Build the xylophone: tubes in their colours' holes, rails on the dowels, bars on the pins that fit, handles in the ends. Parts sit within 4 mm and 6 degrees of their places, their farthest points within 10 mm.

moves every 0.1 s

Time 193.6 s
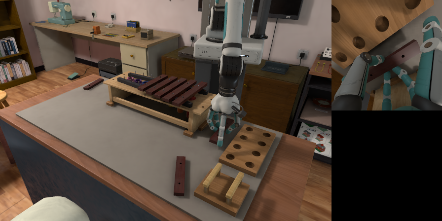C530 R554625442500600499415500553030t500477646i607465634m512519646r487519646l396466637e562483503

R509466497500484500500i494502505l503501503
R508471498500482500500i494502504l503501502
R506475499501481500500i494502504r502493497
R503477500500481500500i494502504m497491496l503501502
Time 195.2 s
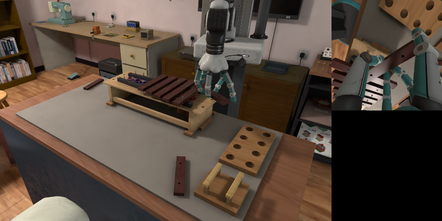C530 R541594456500600499416500445030t500477646i589471645m513519646r487519646l408470644e561465530

R476491520501481501500
R476491520501481501500
R476492520500481500500
R476493521500481500500
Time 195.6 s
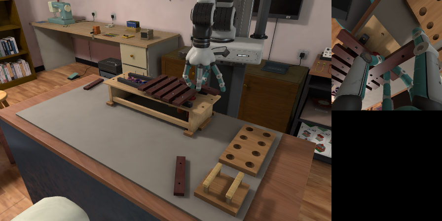C530 R530591464500600500436500423030t500477646i589471645m513519646r487519646l411471645e559462536

R476494520500481500500
R477495520500481500500
R478496519500481501500m499490496r500492497
R478496519501481501500
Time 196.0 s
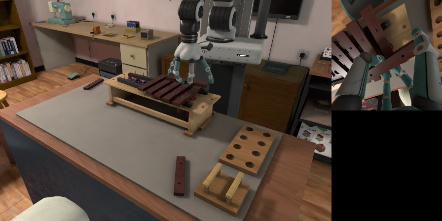C530 R520589472500600500461499408030t500477646i589471645m513518646r487518646l411471645e557461541

R479497518501481500500
R480498518500481500500
R480498518500481501500
R480498518500481501500
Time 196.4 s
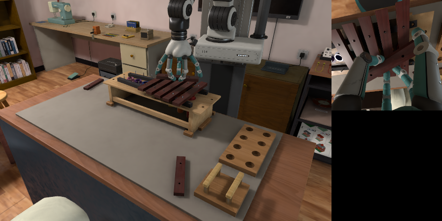C530 R511588480500600500489500401030t500477646i589471645m513518646r487518646l411471645e556460544

R480499517500481500500
R480499517501481500500
R480499517501481501500
R480499517500481501500
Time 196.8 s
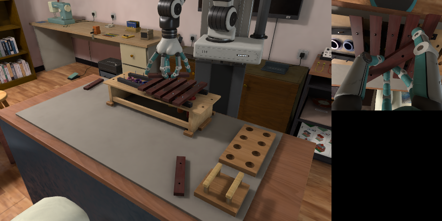C530 R502588487499600500518500402030t500477646i589471645m513518646r487518646l411471645e554460546

R480499518500481500500
R480499518500481500500
R479500518500481500500
R479500518501481501500m500490496r499492497
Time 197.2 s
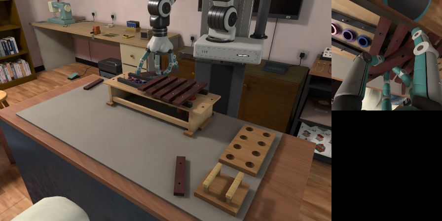C530 R493588494500600500545500411030t500477646i589471645m513518646r487518646l411471645e551461547

R479500518501481501500
R479500518500481500500
R479501519500481500500
R479503518500481501500
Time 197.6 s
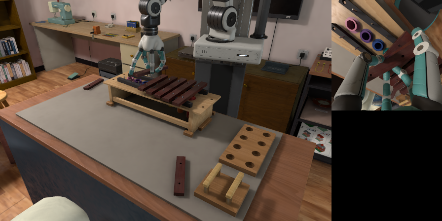C530 R484589502500600500569500428030t500477647i589471645m513518646r487518646l411471645e548461548

R480509517500482501500
R482513516501484500500
R488514511501490500500
R495513505500496500500
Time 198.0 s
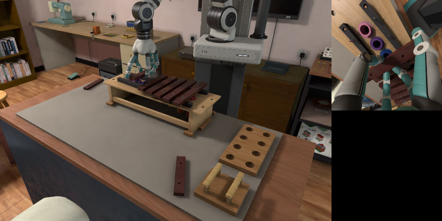C530 R477595507500600500582500443030t500477647i589471645m513518646r487518646l411471645e542463547

R500507501
R501501500500500501500
hold
hold
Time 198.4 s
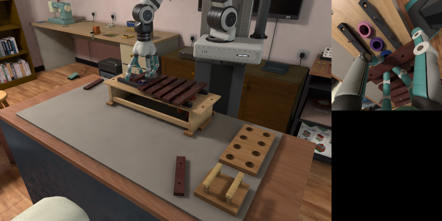C530 R477596507499600500582501443030t500477647i589471645m513518646r487518646l411471645e541464546

Rt500512494m501490497
hold
R501499501
hold
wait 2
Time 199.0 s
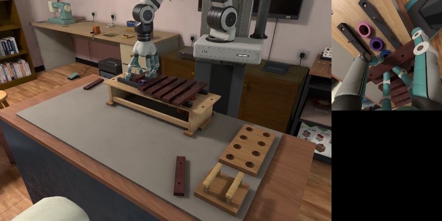C530 R477596507499600500582501443030t500477647i589471645m513518646r487518646l411471645e541464546

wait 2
R501503501
R501506501501500499500
R501507501
R501506500
